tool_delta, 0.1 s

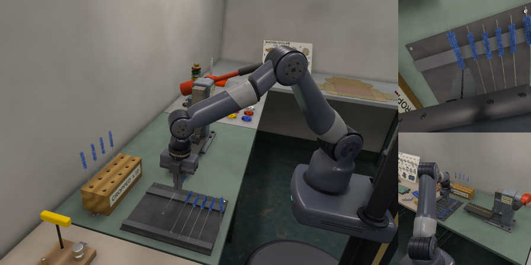R -31 586 747, -1 100 0, 96 1 -29, 1. Base. Camera 660, 3 46 89, 100 -6 0

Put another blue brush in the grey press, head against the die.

R548487495500500500499 B500500500
